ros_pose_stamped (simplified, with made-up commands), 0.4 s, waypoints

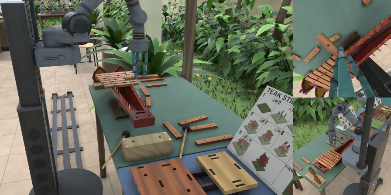R 458 -38 187, 1 0 -100, -5 -100 0, 41. Base. Camera 82 -1355 614, 28 88 -38, 95 -30 0
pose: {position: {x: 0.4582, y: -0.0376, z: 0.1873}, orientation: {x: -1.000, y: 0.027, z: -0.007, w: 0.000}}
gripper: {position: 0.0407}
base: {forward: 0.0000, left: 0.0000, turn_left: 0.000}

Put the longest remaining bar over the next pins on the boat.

pose: {position: {x: 0.3666, y: -0.0324, z: 0.1858}, orientation: {x: -1.000, y: 0.000, z: 0.001, w: -0.001}}
gripper: {position: 0.0299}
base: {forward: 0.0000, left: -0.0002, turn_left: 0.000}
